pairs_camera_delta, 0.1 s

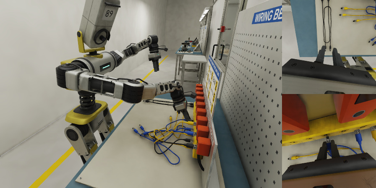R 266 142 878, 45 87 21, -30 36 -88, 14. L 114 -177 1138, 16 94 29, -49 33 -80, 24. Base. Camera 530, 0 -92 -38

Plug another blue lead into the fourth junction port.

R: position x=+11 y=+1 z=-4 rotation rx=+0.0 ry=+0.1 rz=-0.1 grip=-14
